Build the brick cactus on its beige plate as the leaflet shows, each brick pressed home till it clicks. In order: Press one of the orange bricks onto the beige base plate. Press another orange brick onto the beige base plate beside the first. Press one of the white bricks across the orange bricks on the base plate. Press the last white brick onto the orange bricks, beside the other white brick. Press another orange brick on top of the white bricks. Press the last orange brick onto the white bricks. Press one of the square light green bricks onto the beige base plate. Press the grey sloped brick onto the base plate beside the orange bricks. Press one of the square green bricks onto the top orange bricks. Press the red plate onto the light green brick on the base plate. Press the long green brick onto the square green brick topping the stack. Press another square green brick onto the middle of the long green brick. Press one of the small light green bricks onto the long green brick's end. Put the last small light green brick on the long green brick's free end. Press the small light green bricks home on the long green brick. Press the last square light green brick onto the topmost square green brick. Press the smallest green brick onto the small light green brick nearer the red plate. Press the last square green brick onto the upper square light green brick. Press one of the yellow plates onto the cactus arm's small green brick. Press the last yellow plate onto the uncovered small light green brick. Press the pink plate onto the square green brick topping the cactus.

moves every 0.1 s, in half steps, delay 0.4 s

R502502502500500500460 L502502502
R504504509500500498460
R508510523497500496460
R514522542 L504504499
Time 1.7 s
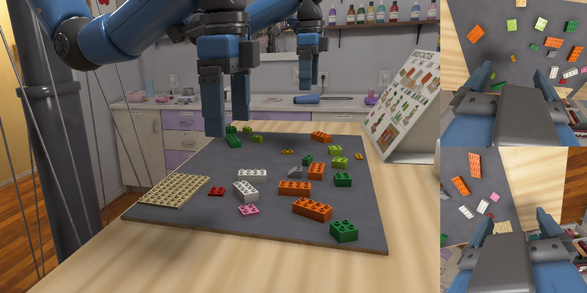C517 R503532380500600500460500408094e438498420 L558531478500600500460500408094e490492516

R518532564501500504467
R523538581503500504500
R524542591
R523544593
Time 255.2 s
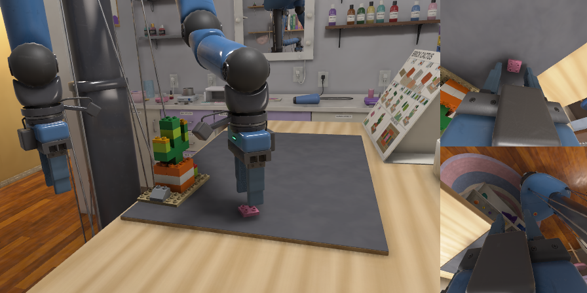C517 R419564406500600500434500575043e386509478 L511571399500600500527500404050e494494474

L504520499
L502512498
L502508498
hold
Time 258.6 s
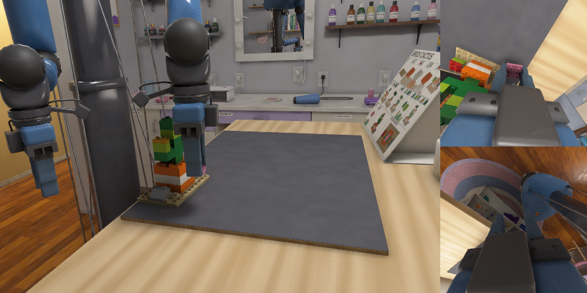C517 R415565405500600501438500578043e388509481 L488558404500600501490501400031e483500485

hold
R501510482502500500500
R505510483
hold
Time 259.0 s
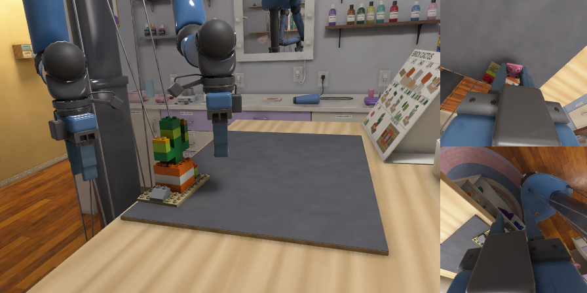C517 R427564422500600500429500571043e392509492 L500557430500600499502499400031e485500507

hold
hold
hold
hold
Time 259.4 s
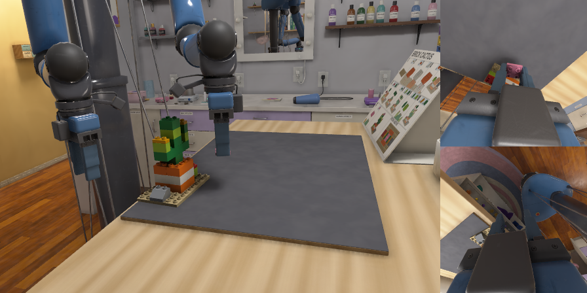C517 R428565420500600501429500570043e391509492 L500558428500600501503501400031e485500508

hold
B500500500
hold
hold
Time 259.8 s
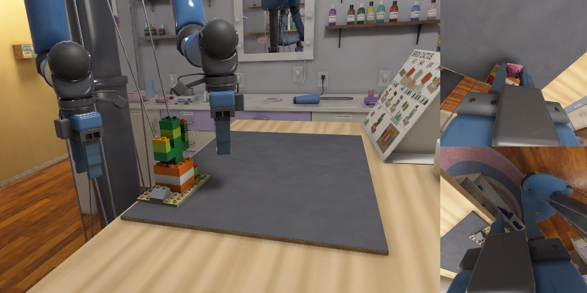C517 R428564423500600499428501570043e392509492 L500557431500600499503499400031e485500509

hold
hold
R504502499
hold
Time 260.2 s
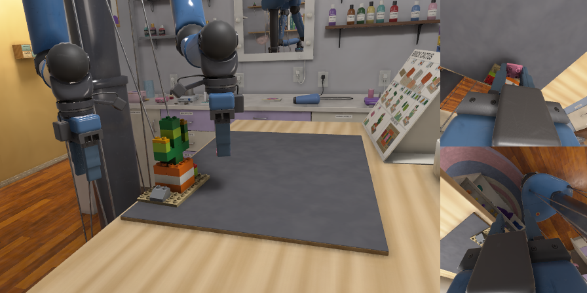C517 R428565421500600500428500570043e392509492 L500558429500600500503500400031e485500509

hold
hold
L500488502
L496474503500502500500
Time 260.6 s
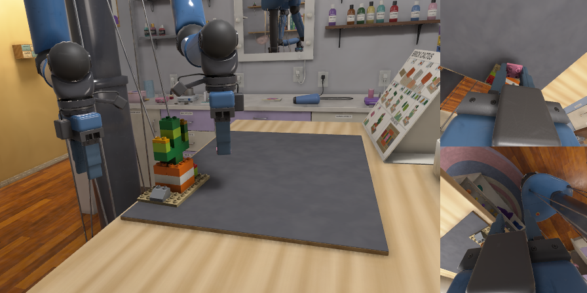C517 R428564422500600500428500570043e392509493 L500557430500600500503500400031e485500509

L490456502500510500500
L480440500500518500500
L465432496500524502500
L453436496502526502500
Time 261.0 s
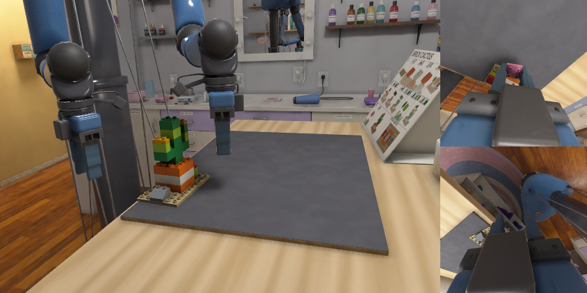C517 R428564422500600500428500570043e392509492 L500555430500600500503500400031e485500509

L439446499502528500500
L429458499500530500500
L428478497500528502500
L437496497500522502500
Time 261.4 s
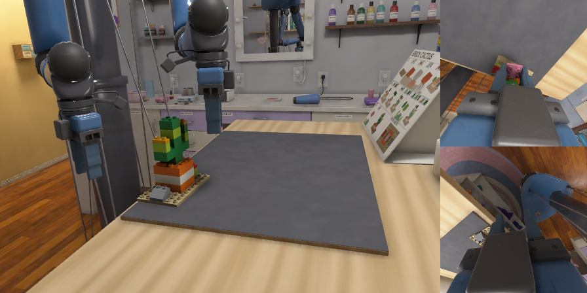C517 R428564422500600500428500570043e392509492 L493542430500600500488499401031e482500508

L457506498500516500500
L477512498500510500500
L492510499
hold
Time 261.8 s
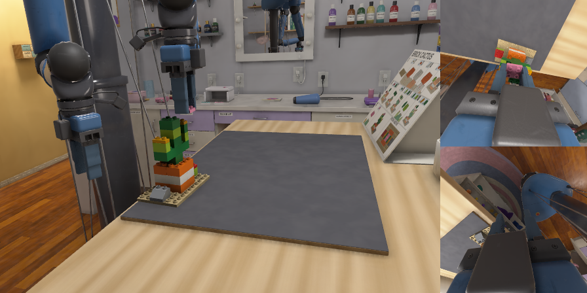C517 R428564422500600500428500570043e392509492 L478534429500600500467500406031e477499506

hold
hold
hold
hold
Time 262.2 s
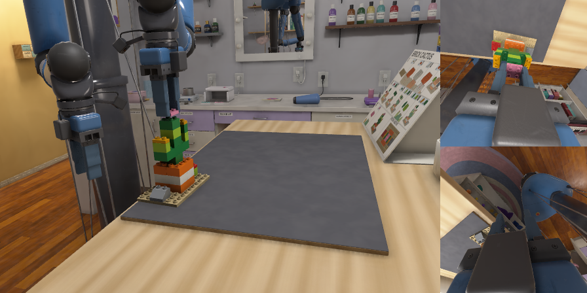C517 R428564422500600500428500570043e392509492 L472535429500600500461500408031e475499507

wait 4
L504502501
hold
hold
hold
L504508501
L504512501
L504512501
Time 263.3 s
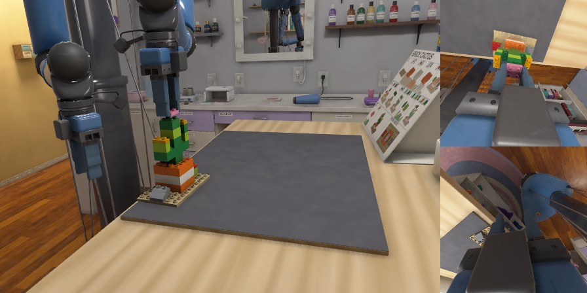C517 R428564422500600500428500570043e392509492 L472535429500600500461500408031e475499507

L504508501
L504506501
hold
L502504502500500502500
hold
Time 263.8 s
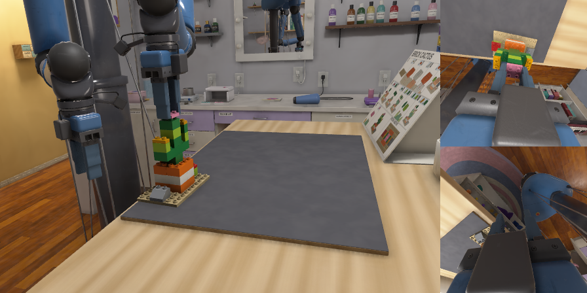C517 R428564422500600500428500570043e392509492 L472536429500600500461500408031e475500507

hold
hold
hold
L504510499
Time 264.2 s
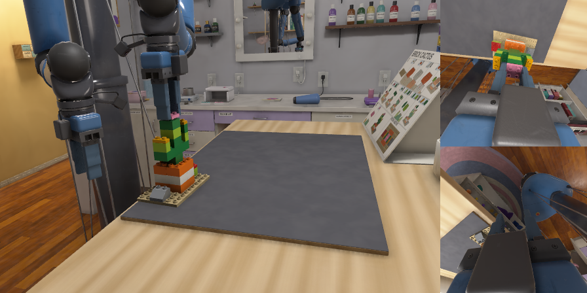C517 R428564422500600500428500570043e392509492 L472537429500600500461500408031e475500507

L504516499
L504518501
L504520501
hold
hold
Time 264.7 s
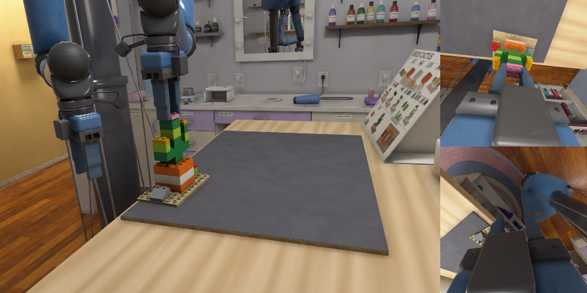C517 R428564422500600500428500570043e392509492 L472537429500600500461500408031e475500507

L504514501
L504508501
L504506501
L504504501
R504502501
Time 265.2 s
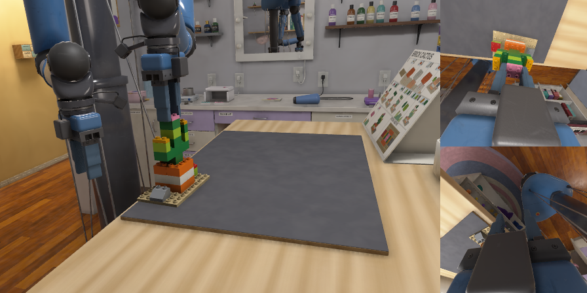C517 R428564422500600500428500570043e392509492 L472538429500600500461500408031e475500507

hold
L502502500
hold
L504502499500500500539
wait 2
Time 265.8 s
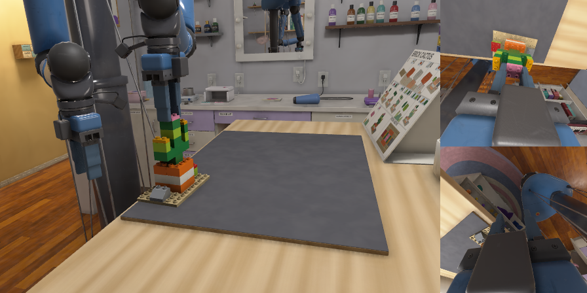C517 R428564422500600500428500570043e392509493 L472538429500600500462500408031e475500508

hold
hold
hold
L504504501
L516502499
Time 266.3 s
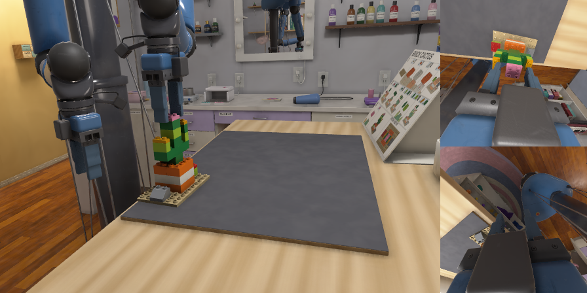C517 R428564422500600500428500570043e392509493 L472537429500600500461500408059e475500508

L533502494500498500500
L557500488500492500500
L576498482500486500500
L590498480500482500500
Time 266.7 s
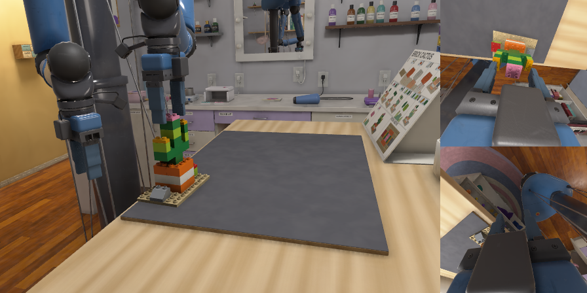C517 R428564422500600500428500570043e392509493 L473538429500600500461500408070e475500508

L598500480500478500500
L600498480500478500500
L598498478500480500500
L588498480500480500500
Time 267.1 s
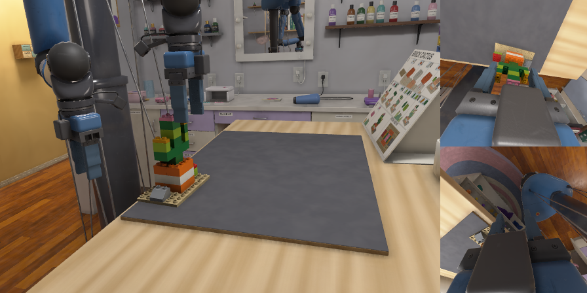C517 R428564422500600500428500570043e392509493 L488537426500600500470500404070e482497504

L576500484500482500500
L557500490500488500500
L535500494500494498500
L518502497
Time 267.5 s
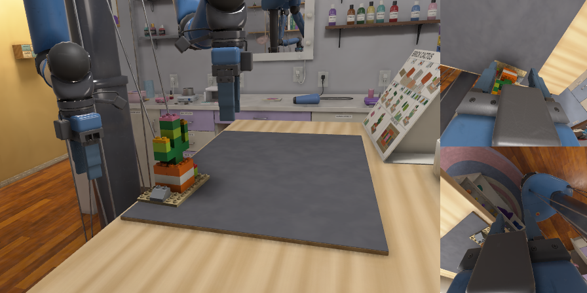C517 R428564422500600500428500570043e392509493 L509536421499600500486500401070e491492498

hold
hold
hold
hold
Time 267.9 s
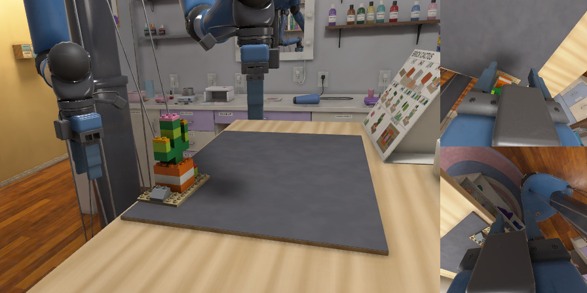C517 R428564422500600500428500570043e392509493 L517535420500600500492500400070e495489495

hold
hold
hold
hold
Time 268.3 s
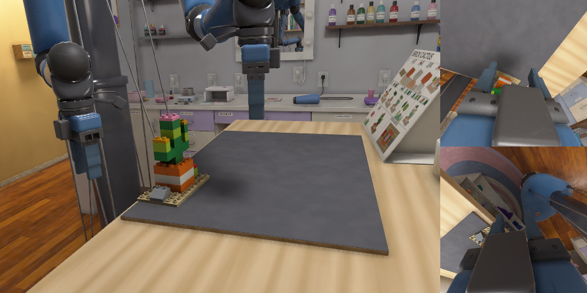C517 R428564422500600500428500570043e392509493 L517535420500600500492500400070e495489495

hold
hold
hold
hold
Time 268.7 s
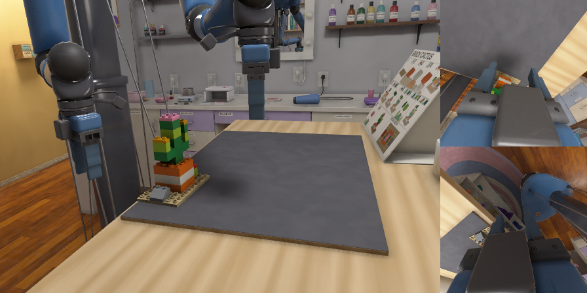C517 R428564422500600500428500570043e392509493 L517535420500600500492500400070e495489495

hold
hold
hold
hold
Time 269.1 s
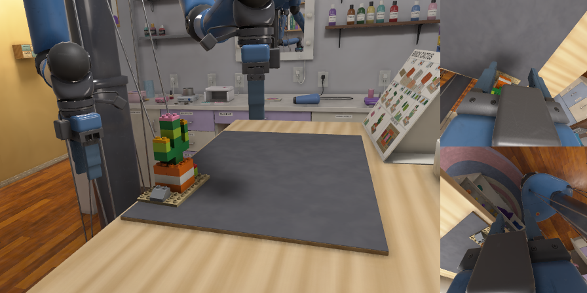C517 R428564422500600500428500570043e392509493 L517535420500600500492500400070e495489495

done
